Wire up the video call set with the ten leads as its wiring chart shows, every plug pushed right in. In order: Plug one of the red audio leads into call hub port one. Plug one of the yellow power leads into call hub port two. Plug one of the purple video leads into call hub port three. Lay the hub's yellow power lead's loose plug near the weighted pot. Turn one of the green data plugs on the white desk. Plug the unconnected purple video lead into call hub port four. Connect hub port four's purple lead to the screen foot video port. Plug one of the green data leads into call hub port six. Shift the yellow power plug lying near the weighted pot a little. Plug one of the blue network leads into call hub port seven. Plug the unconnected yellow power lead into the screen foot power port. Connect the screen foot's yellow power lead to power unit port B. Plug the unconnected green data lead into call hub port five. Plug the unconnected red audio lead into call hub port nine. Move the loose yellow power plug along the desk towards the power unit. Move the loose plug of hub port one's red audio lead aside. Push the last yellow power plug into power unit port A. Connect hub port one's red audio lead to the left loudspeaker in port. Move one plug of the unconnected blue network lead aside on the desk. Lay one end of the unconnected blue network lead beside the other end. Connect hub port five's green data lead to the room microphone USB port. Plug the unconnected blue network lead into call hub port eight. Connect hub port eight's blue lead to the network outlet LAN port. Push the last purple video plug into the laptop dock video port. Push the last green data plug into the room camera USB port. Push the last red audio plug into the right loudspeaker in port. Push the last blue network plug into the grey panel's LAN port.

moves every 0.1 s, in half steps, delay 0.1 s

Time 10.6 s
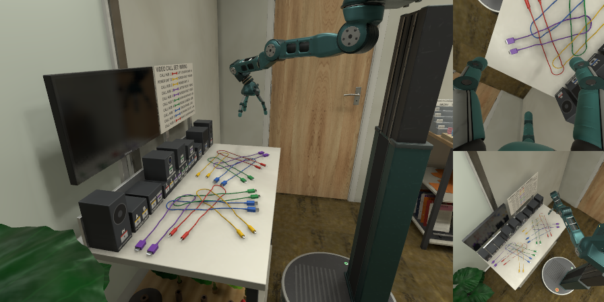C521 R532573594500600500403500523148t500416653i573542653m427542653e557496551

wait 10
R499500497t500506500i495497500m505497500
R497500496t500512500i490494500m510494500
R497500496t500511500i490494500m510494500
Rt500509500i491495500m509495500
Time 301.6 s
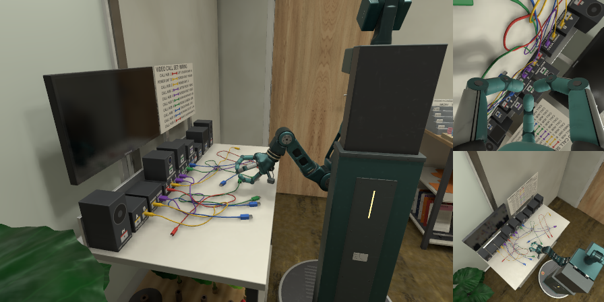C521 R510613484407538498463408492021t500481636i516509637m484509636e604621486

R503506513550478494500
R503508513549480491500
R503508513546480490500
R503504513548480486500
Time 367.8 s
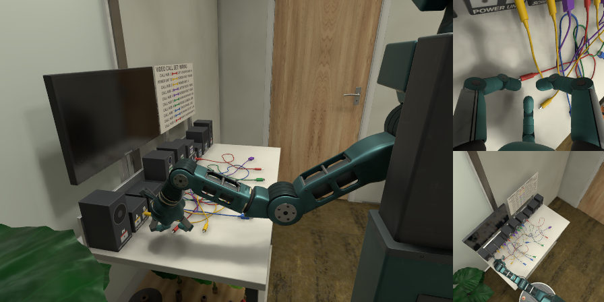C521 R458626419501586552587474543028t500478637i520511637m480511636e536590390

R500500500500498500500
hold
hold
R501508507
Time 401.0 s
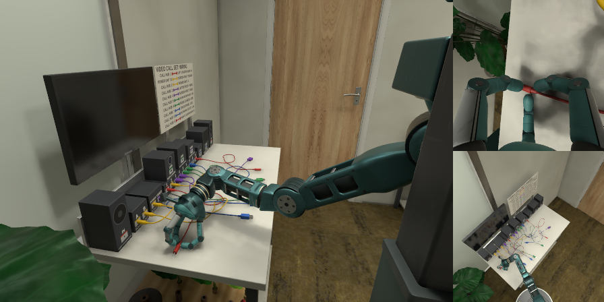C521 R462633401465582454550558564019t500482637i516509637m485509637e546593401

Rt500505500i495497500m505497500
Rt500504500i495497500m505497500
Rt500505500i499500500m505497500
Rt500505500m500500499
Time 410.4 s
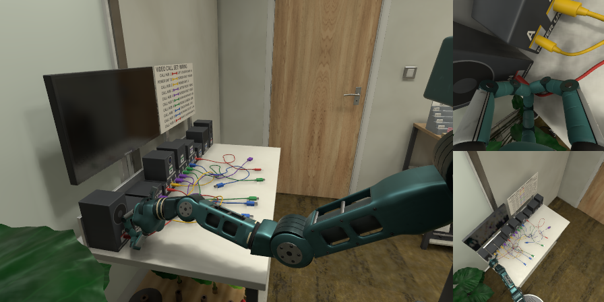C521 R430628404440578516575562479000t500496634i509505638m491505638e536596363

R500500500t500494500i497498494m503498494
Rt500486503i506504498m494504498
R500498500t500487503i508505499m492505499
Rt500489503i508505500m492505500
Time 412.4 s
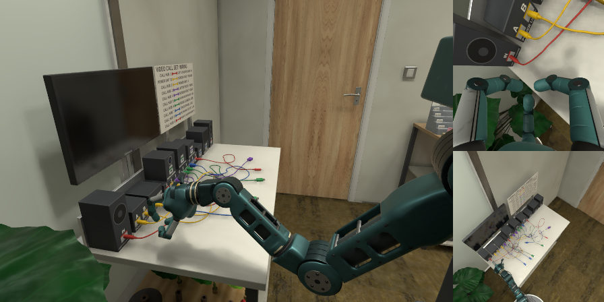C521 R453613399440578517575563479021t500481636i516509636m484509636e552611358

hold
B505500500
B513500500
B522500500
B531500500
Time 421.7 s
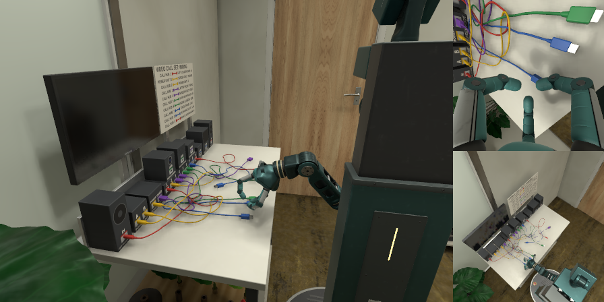C521 R517621440443582498577552462028t500478636i519511637m481511637e614625441

R505514491519490494500
R505524485532482490500
R505522485530482490500
R505516491519488494500
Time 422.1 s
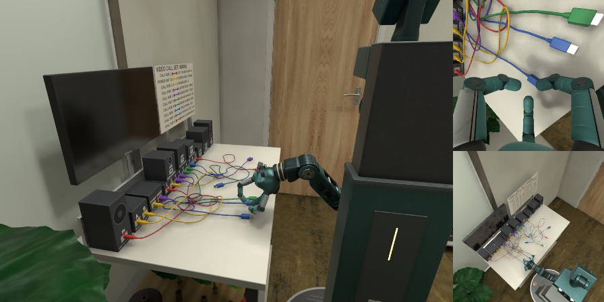C521 R518624439447585505581552475028t500478636i519511637m481511637e614625440

R502508496509494496500
hold
hold
hold
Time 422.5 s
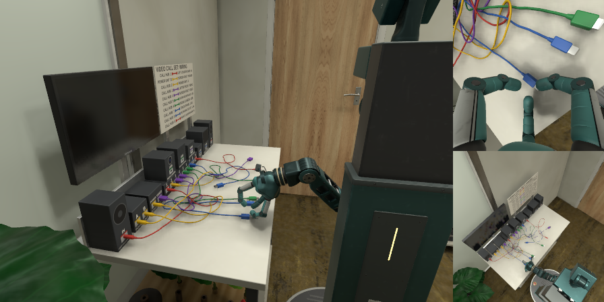C521 R519626438450586510584551484028t500478636i519511637m481511637e614625440

R493508501
R483518503499498502500
R480528503
R483532503
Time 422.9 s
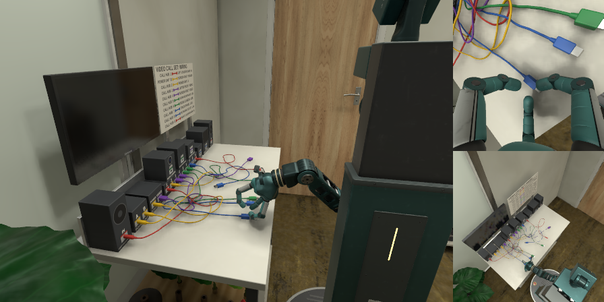C521 R517628438449586509584552485028t500478636i519511637m481511637e614625440

R488526501
R496516500t500504500i498499500m503499500
R500508500t500506500i496497500m504497500
hold
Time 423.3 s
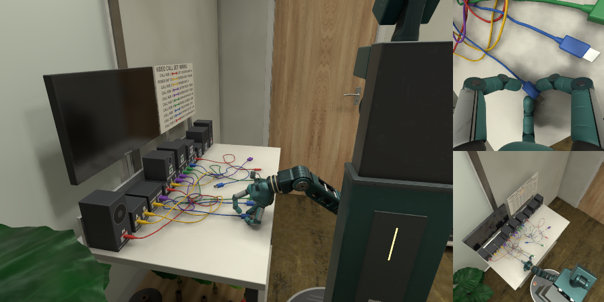C521 R514634438449586509584552485027t500479636i519511636m481511637e615625441

R500504500t500504500i496498500m504497500
Rt500503500i496497500m504497500
Rt500499500i499500500m501500500
Rt500502498i496497496m505497496
Ri495497496
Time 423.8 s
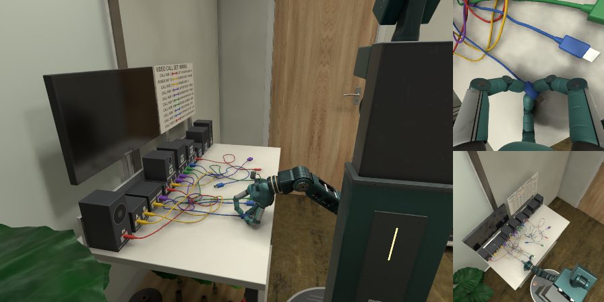C521 R514634438449585509584552485017t500484636i515509637m485509638e616625441

hold
Ri494496496m506496496
Rt500502499m507496495
Ri493496495
Rt500502498i492495494m508495494
R500502500t500502499i491495494m509495494
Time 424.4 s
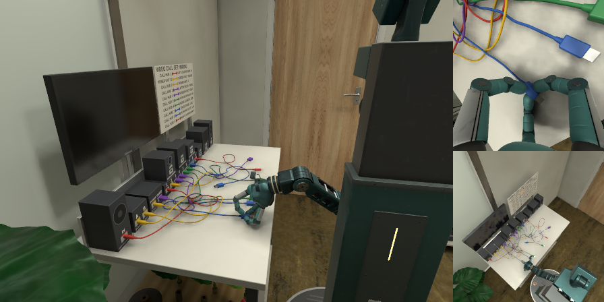C521 R514634438449585509584552485016t500487634i515509636m485509637e615626441

R500494500t500502499m510494493
R500484500t500502499i490494493
R499468502i489494492m511494492
R500458504500504500500i488493492m512493491
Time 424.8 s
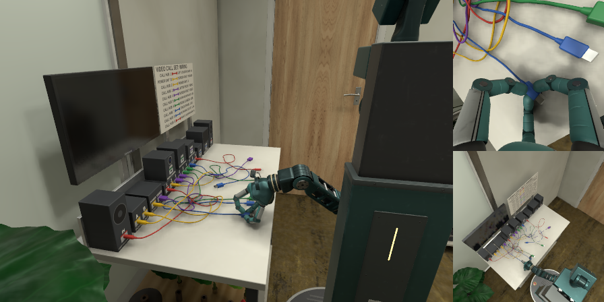C521 R514631438449586509584552485014t500489632i515509636m485509637e615625441

R497460514500516500500t500502499i488493491
R491468527500528500500i487493491m513493490
R486480540500540500500t500502499i487492490m513492490
R484490548500548500500i486492489m514492489
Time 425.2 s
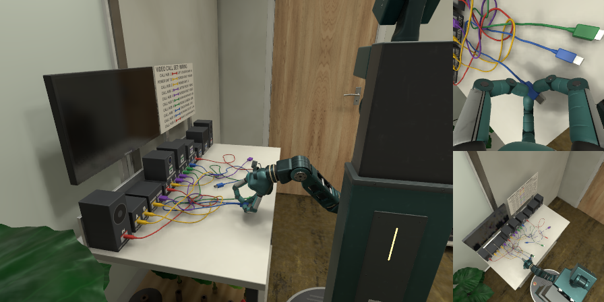C521 R513624443451586516581552472013t500491631i515509636m485509637e608625439

R486492549500550500500i485491489m515491488
R486492545501546498500t500501499i484491488
R490494533501534498500m516491487
R494496521500522500500t500502499i484491487
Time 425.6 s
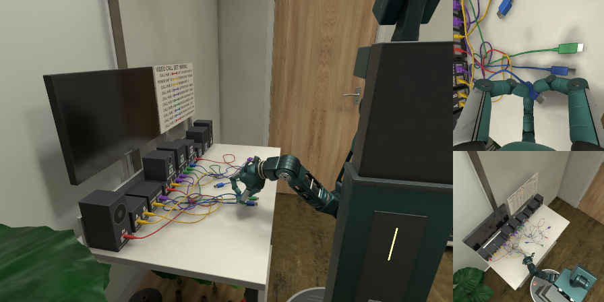C521 R510622453460586532567551446012t500492631i515509636m485509637e597622437

R499498511500512500500t500502499i483490487m517490486
R500500504
hold
hold
hold
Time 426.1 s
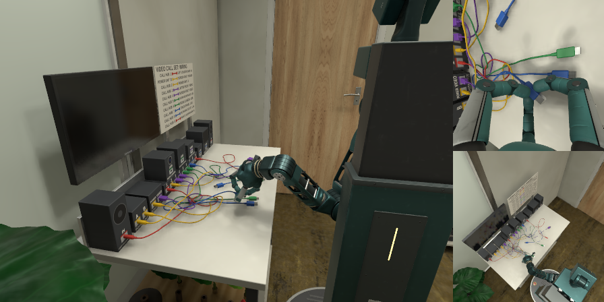C521 R510622456462586535562551441011t500494629i515509636m485509637e594621436

B494500500
B483500500
B471500500
B461500500
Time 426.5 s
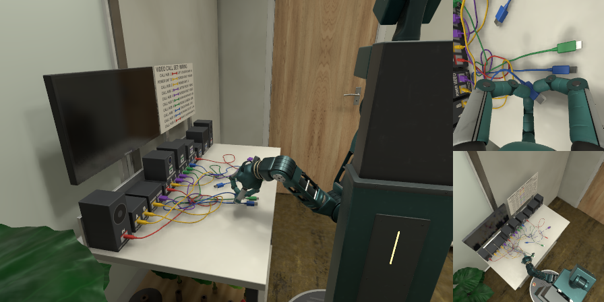C521 R509622452462586534562551441011t500494629i515509636m485509637e593621433

B452500501
R499500497502500501500 B444500501
B439500500
B436500500
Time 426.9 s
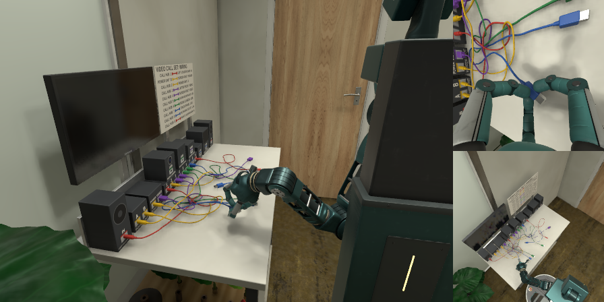C521 R504622429462586535562552441011t500494629i515509636m485509637e589622413

B436500501
B437500501
B441500500
B447500500
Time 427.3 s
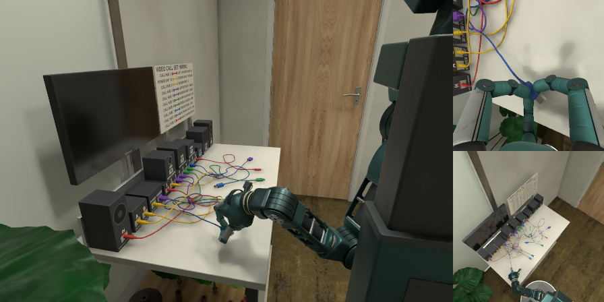C521 R497622402462585535562552441011t500494629i515509636m485509637e582622386

B455500500
B465500501
B476500501
B488500500
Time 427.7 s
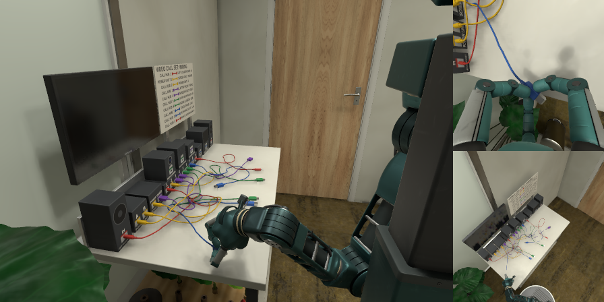C521 R493622383462585535562552442011t500494629i515509636m485509637e578622366

hold
hold
hold
hold
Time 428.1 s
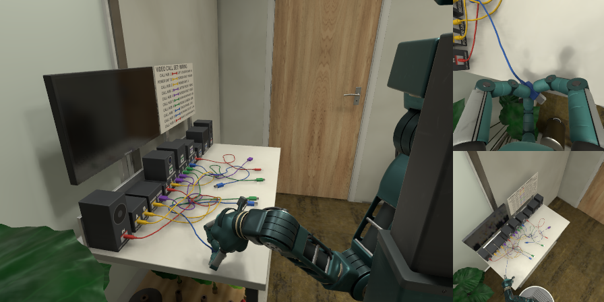C521 R492622383462586535562552441011t500494629i515509636m485509637e577622363

hold
hold
hold
R500500509500508500500
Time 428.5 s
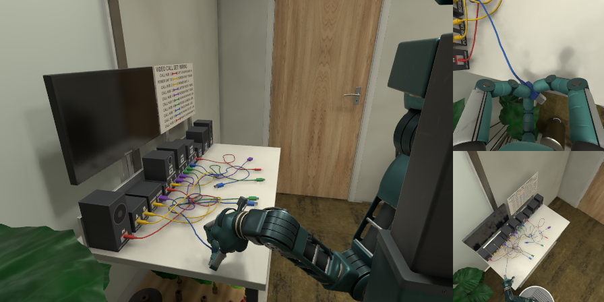C521 R492622382462585535562552441011t500494629i515509636m485509637e577622363

R500502518500520500500
R501502530500534500500
R501504541500546500500
R501504547500552500500
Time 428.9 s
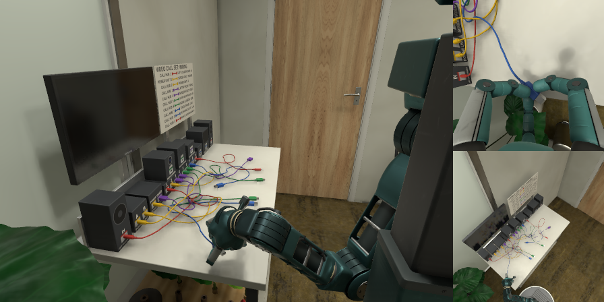C521 R493622388469586541550552431011t500494629i515509636m485509637e573620363

R501506550501556498500
R500506552499556497500
R499504551498556499500
R486506545500554500500
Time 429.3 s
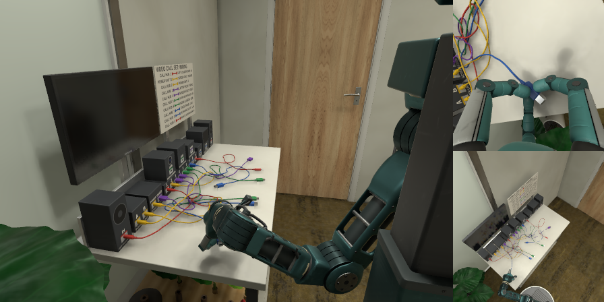C521 R494624399489586550518551416011t500494629i515509636m485509637e562615363

R474508534501550498500
R460514518501538498500
R453522503500526500500
R465530498500514500500
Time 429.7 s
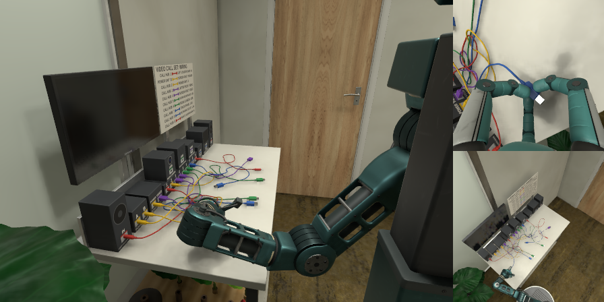C521 R487626405507586551489552415011t500494629i515509636m485509637e547605365

R483534498500506500500
R494528499
R500518500
hold
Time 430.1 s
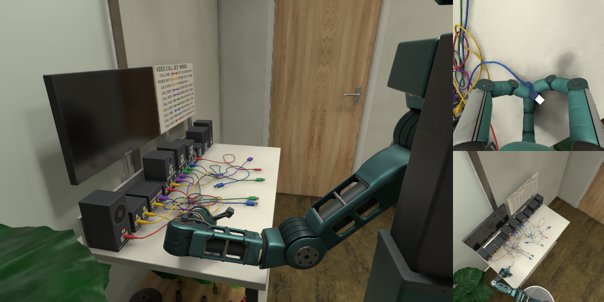C521 R484632405509586551485552416011t500494629i515509636m485509637e541600365

hold
hold
Rt500498501i485491488m515491488
Rt500493504i492495494m508495494
Rt500487506i501500498m499501498
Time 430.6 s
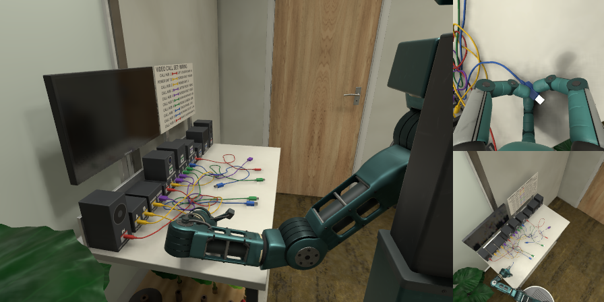C521 R484633405509586551485552416012t500493630i515509636m485509637e541600365

Rt500486506i504502500m496502500
Ri505503500m495503500
R500500500t500496501i504502501
Rm498501500
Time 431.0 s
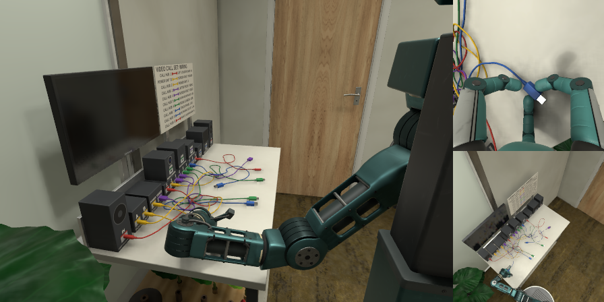C521 R484633405509586551485552416027t500478637i519511636m481511636e541600365

Ri500500501
hold
Ri499500500
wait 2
R500496500
R499486497
R499474493
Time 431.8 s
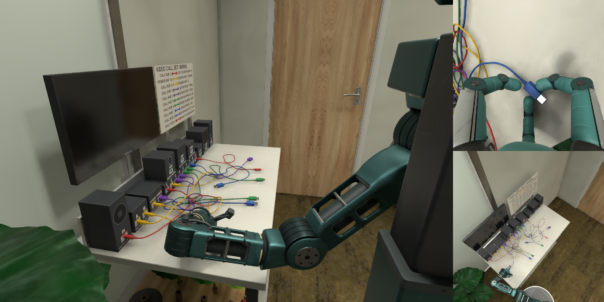C521 R484633405509586551485552416028t500478636i519511637m480511636e541600365

R497464487
R497464483
R497470480
R498482486
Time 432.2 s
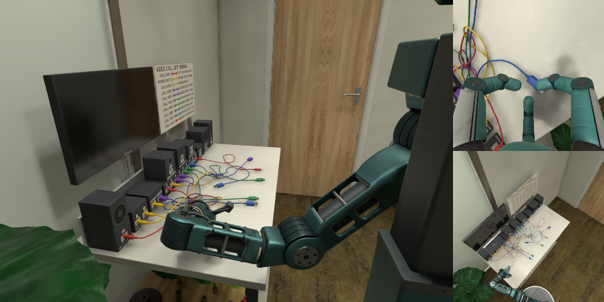C521 R483625402509586551485551416028t500478636i519511637m480511636e540599364

R498492495
R500498500
hold
hold
B503500500
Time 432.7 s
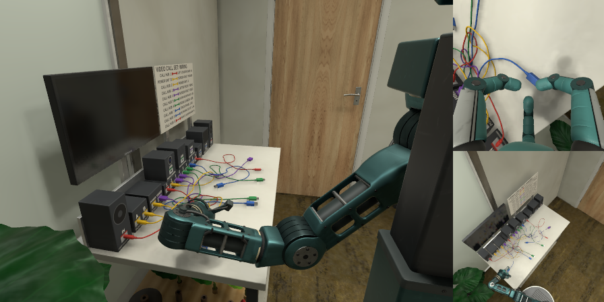C521 R483624401509586551485552416028t500478636i519511637m480511636e539598363

B512500500
B524500500
B537500500
B547500500
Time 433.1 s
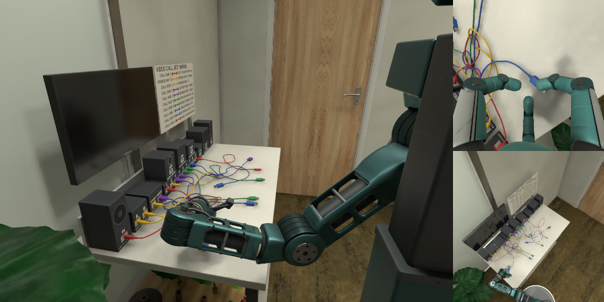C521 R484624405509585551485552416028t500478636i519511637m480511636e540598368

B555500500
B560500499
B562500499
B562500500
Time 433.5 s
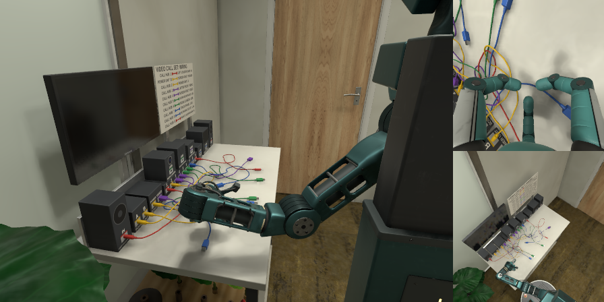C521 R489624428509586551485552416028t500478636i519511637m480511636e546598390

B558500500
B551500500
B543500500
B532500500
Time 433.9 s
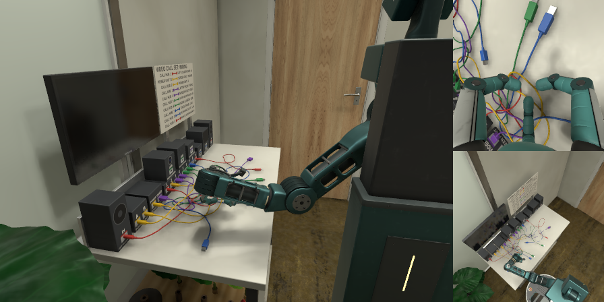C521 R495624454509586550485551415028t500478636i519511637m480511636e552598415

B520500500
hold
hold
Rt500499500i501500500 B500500500
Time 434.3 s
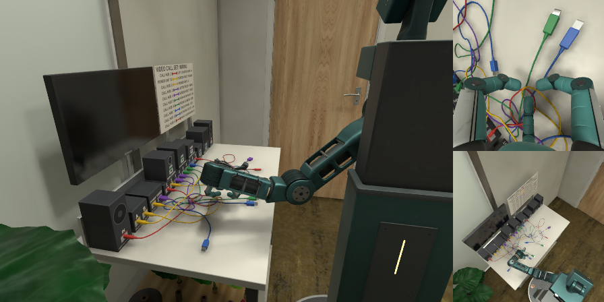C521 R498624463509586550485551415028t500478636i519511637m480511636e554598425

R505498498500494500500t500498500i502501500m498501500
R513498502500484500500t500498500
R523500498500472500500
R533498492500462500500
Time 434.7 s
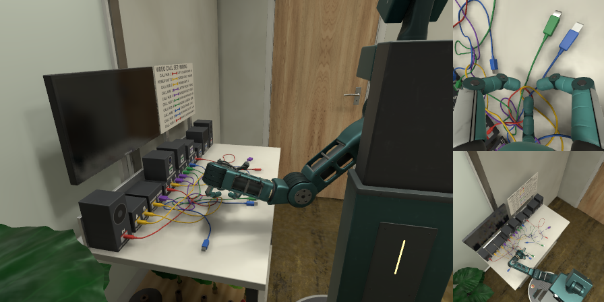C521 R499624463506586551490551415031t500476636i521512637m479512636e557600424

R539498490500454500500
R542500492500448500500
R543500495500448500500
R541500494500450500500
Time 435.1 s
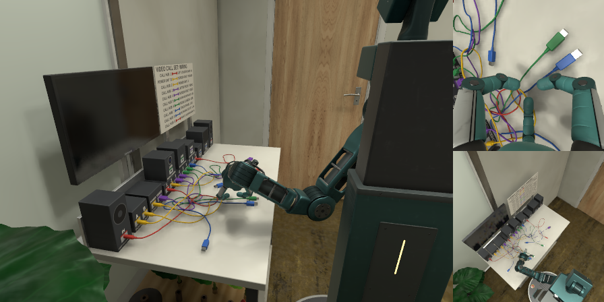C521 R506623461489586550519551416033t500476636i521512637m478512636e574614425

R541500494502452501500
R540500496502452501500
R540502496500450500500
R541506494500448500500
